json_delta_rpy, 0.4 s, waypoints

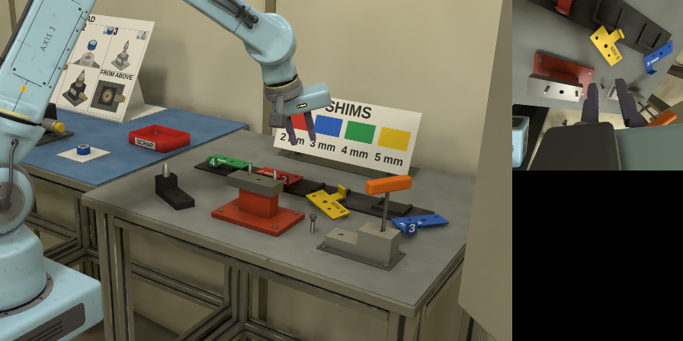R 532 -264 157, 29 -13 -95, 54 -80 27, 24. Base. Camera -461 -858 522, 77 53 -35, 57 -82 2

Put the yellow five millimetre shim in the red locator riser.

{"arm": {"position": {"x": 70.2, "y": -63.1, "z": -63.6}, "rotation": {"roll": 9.1, "pitch": -4.2, "yaw": 27.1}}}
